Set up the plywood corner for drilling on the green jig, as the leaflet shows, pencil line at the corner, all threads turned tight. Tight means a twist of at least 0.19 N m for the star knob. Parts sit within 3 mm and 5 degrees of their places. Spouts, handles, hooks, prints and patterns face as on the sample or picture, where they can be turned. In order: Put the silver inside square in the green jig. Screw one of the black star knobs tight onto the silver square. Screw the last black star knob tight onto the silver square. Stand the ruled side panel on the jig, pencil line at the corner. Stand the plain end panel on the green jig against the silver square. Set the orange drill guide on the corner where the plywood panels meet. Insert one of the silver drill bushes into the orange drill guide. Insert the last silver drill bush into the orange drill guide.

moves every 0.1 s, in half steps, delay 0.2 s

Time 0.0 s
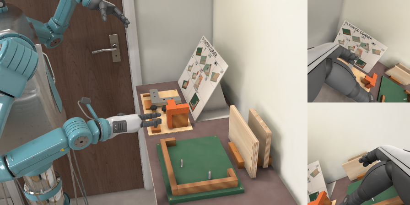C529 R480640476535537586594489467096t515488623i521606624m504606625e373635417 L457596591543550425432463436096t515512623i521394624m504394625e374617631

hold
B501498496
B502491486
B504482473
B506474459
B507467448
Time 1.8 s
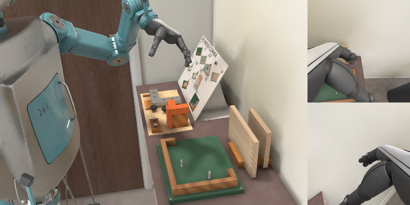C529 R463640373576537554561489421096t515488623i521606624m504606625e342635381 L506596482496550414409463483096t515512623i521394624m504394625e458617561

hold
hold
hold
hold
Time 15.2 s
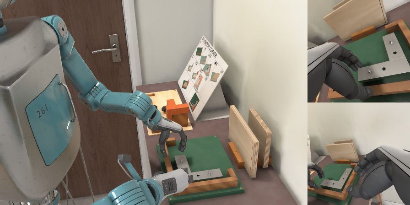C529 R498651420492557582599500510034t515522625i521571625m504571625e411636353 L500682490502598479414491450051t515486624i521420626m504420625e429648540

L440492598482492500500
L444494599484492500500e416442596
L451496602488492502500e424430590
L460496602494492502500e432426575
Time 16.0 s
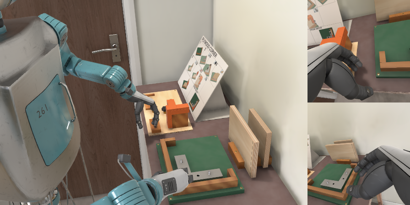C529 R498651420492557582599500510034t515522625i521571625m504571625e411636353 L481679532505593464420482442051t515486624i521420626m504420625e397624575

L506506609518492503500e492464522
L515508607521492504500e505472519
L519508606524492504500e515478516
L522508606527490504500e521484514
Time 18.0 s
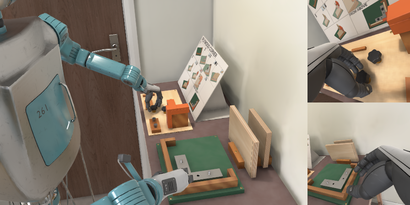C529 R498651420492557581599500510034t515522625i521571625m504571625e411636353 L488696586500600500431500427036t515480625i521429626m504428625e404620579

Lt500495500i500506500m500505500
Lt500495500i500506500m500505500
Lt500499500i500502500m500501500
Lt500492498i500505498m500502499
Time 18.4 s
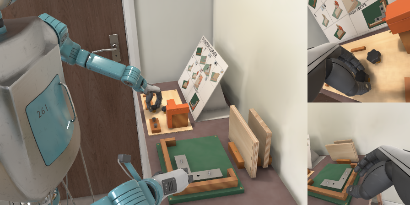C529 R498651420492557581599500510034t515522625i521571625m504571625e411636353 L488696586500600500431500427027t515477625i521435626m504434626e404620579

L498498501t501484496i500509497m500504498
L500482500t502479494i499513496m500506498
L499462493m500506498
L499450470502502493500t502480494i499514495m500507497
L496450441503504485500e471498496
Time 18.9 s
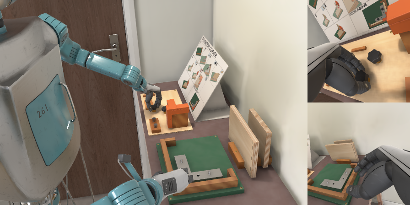C529 R498651420492557581599500510034t515522625i521571625m504571625e411636353 L488694586500600500431500428025t515474624i521436626m504434625e403618581

L494464417504506479500e466520481
L496480403504508476500e467540465
L497490394504508476500e469552456
L497490394504506476500e472554450
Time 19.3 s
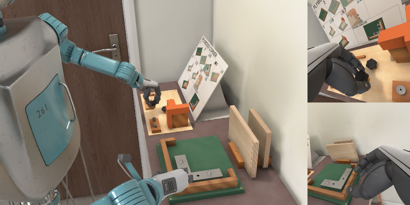C529 R498651420492557581599500510034t515522625i521571625m504571625e411636353 L488685572512599502429510430024t515474624i521436625m503434625e397621577

L500492395504506476500e483554447
L504492394503508482500
L511490396503508487500
L516490396501508492500
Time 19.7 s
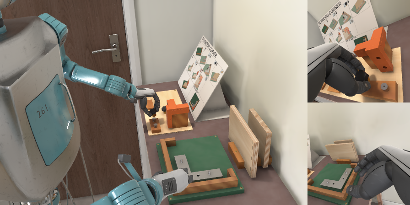C529 R498651420492557581599500510034t515522625i521571625m504571625e411636353 L488683550529596504429524434024t515474624i521436625m503434625e393633566

L523492399500508497500
L527490400501508504500e550548444
L534490403499508511500e566544441
L540490403500508516500e575540431
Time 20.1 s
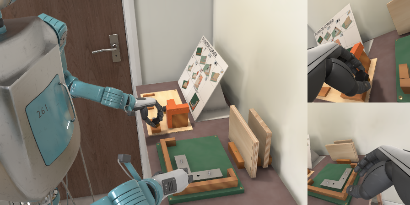C529 R498651420492557581599500510034t515522625i521571625m504571625e411636353 L492681528533594504427528438024t515474624i521436625m503434625e399644553

L546490404498508520500e583534422
L547490405498508523500e591526418
L548490407497508525500
L549492408497508525500
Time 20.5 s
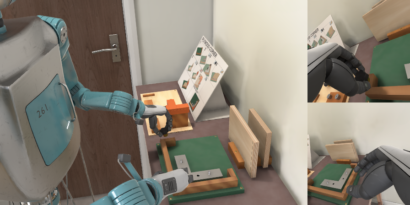C529 R498651420492557581599500510034t515522625i521571625m504571625e411636353 L500679507522598502421519442024t515474624i521436625m503434625e417652536

L546502414498508523500
L539516424498506520500
L526528453500504513500
L512534480e517494496
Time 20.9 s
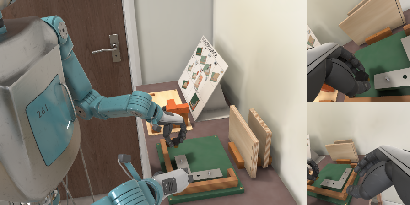C529 R498651420492557581599500510034t515522625i521571625m504571625e411636353 L509679489504600500415504447024t515474624i521436625m503434625e433651519

L502524496e506498513
hold
L500500500497500500500
hold
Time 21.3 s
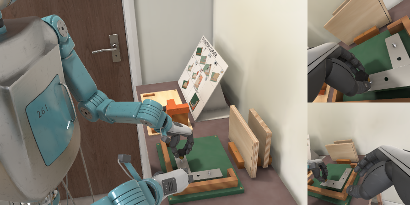C529 R498651420492557581599500510034t515522625i521571625m504571625e411636353 L511684484500600501415501448024t515474624i521436625m503434625e436651518

hold
L498502501
L500506500e505498509
L500508500e509496514
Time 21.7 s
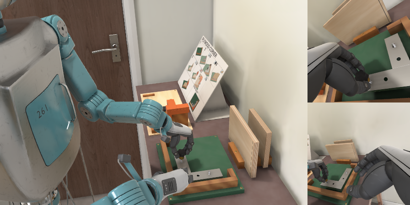C529 R498651420492557581599500510034t515522625i521571625m504571625e411636353 L511684484500600500415500448024t515474624i521436625m503434625e435651519

L500510500e509496514
L499510498e505496509
L500510500
L500508500
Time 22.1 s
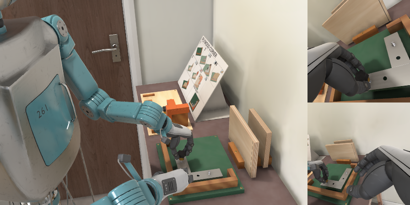C529 R498651420492557581599500510034t515522625i521571625m504571625e411636353 L511686484500600500415500448024t515474624i521436625m503434625e437650521

L500510500e505498506
L500508500t501480494m501507498e508498509
hold
hold
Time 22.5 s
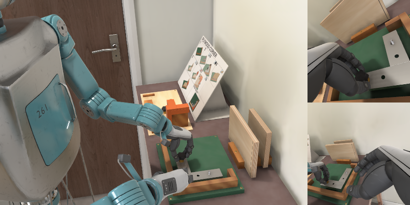C529 R498651420492557581599500510034t515522625i521571625m504571625e411636353 L511688484501600500415500448024t516475624i521436625m503434625e438650522

hold
Lt500490498i499507498m500503499
L500500500t501500500i500500501m500501500
Lt500501500i500499500m500499500
L498500501t500501500i500499500m500498500
L498498501t500501500i500498500m500498500
L503498497t500502500i500497500m500497500
L523502484t500507500i500490500m500493500
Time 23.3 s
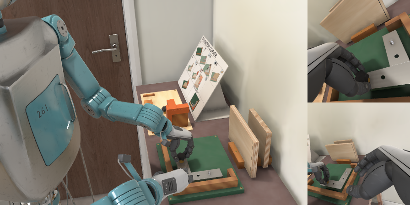C529 R498651420492557581599500510034t515522625i521571625m504571625e411636353 L511688484500600500415500448029t516477624i521434626m504432625e438650523

L539504476t500506500
L520502512t500503500i500494500m500495500e519490513
L486500555
L454500561t500499500
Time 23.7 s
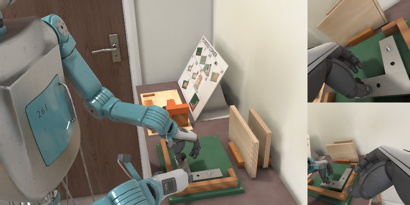C529 R498651419492557581599500510034t515522625i521571625m504571625e411636353 L516688482500600500415500448043t515483624i521425626m504425625e442648521

L443500541t495494500
L457502491t497494499
L481502448501500502500t499498500e506504469
L517500429e541494449
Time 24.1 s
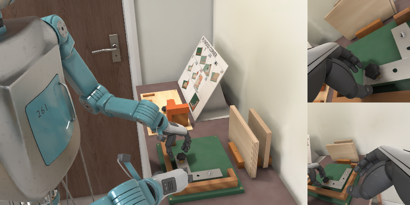C529 R498651420492557581599500510034t515522625i521571625m504571625e411636353 L507688489501600499415500448043t515482625i521425626m504425625e434650529

L547498431e553486442
L553500464i500506499e544484462
L545500507m501504500
L516500551i500501500m501501500
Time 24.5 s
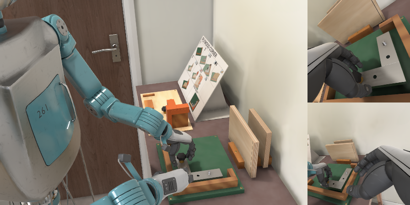C529 R498651420492557581599500510034t515522625i521571625m504571625e411636353 L514688478500600500415500448043t515482625i521424626m504424625e443648519

L482500574i500499500
L454500561
L443500541
L458500490t498495499
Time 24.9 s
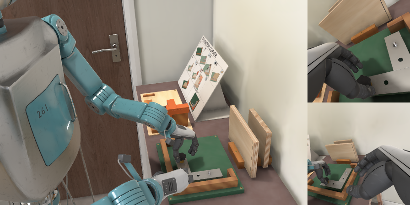C529 R498651419492557582599500510034t515522625i521571625m504571625e411636353 L511688489500600500415500448046t516486625i521425625m505425625e439648528

L483500447
L519500428e531496444
L545500432t501501500
L553500464i500506500
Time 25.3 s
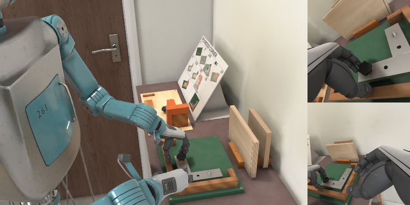C529 R498651420492557581599500510034t515522625i521571625m504571625e411636353 L508688483500600501415501447045t515481624i521419625m504422626e438649524

L545500507i500502500m500504499
L516500551m500501500
L482500574
L454500561
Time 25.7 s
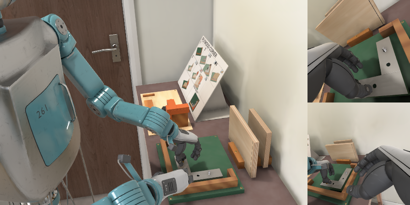C529 R498651419492557581599500510034t515522625i521571625m504571625e411636353 L516688482500600500415500448042t515482624i521425625m504425625e443647521

L443500541t495494500
L458502490t497494500e476508509
L481502448t499498500e505504468
L519500428
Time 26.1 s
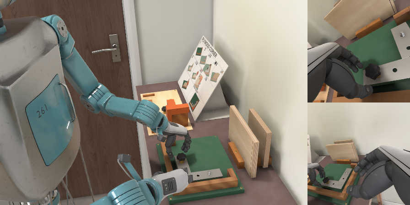C529 R498651420492557581599500510034t515522625i521571625m504571625e411636353 L506688489500600500415500448042t515482625i521425625m504425625e435649530

L547500431
L552500463i500506500
L545500507i500501500
L516498551
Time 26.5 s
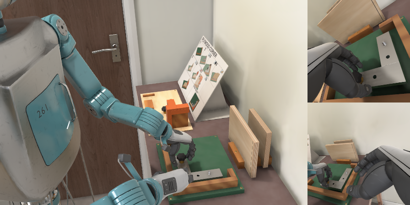C529 R498651419492557581599500510034t515522625i521571625m504571625e411636353 L514688478500600500415500448042t515481624i521425625m504424626e442648518

L482500574
L454500561
L443500541e456508551
L458502490t498495499e478506510
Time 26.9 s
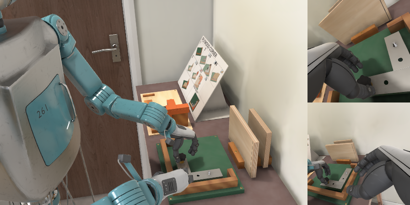C529 R498651419492557582599500510034t515522625i521571625m504571625e411636353 L511688489500600500415500448047t517486625i521425625m505425626e438649528

L481502448
L519500428
L545500432
L553500464t500501500i500506499
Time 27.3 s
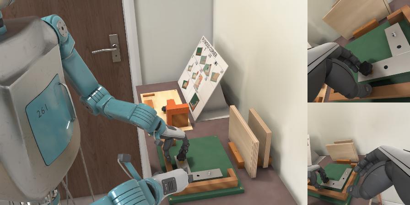C529 R498651420492557581599500510034t515522625i521571625m504571625e411636353 L508688483500600500415500447045t515481624i521419626m504423626e438649524

L545500507i500502500m500504499
L516498551
L482500574m499500500
L454500561m500499500e459508567
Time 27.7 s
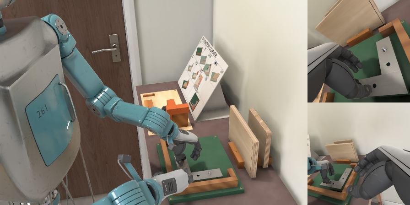C529 R498651419492557581599500510034t515522625i521571625m504571625e411636353 L516688482500600500415500448042t515482624i521425625m504425625e443647521

L443500538t496494500i500499500
L457502488t498494500
L482502450t500498500
L520500430
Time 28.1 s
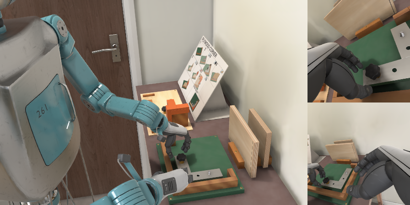C529 R498651420492557581599500510034t515522625i521571625m504571625e411636353 L506688489500600500415500448043t515482624i521425625m504424625e435649530

L545500432i500502500
L553500464i500506500m500502500
L545498507i500502500m500504500
L516498551
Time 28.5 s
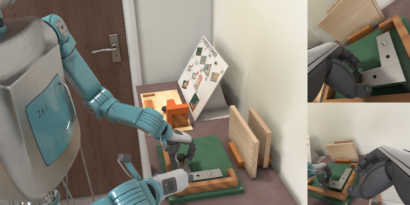C529 R498651420492557581599500510034t515522625i521571625m504571625e411636353 L514688478500600500415500448043t515481624i521424626m504423625e442648518

L482500574e475504567
L454502561e459508567
L443502541t495495500
L457500491t497495500
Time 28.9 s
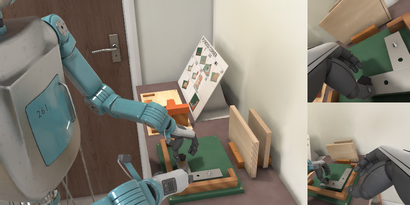C529 R498651419492557582599500510034t515522625i521571625m504571625e411636353 L511688489500600500415500448046t517486624i521425626m504425626e439648528

L481500448t499498500
L519500428
L547500431t501500500
L554500462i501506499
